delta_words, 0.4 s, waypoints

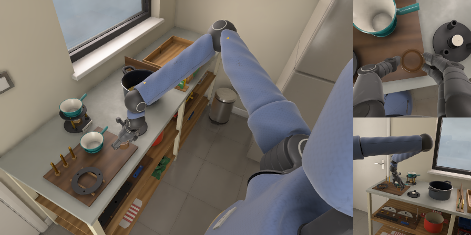R -198 895 672, -32 91 26, 64 0 77, 49, tips 0 -37 176, 15 35 178, -15 34 178. Base. Camera 1825, 6 72 69, 100 -8 0

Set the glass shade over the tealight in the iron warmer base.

R right 28 up 23 away 124 cw 17 tipleft 1 close 15t500511497i500491498m500493498 B500500500
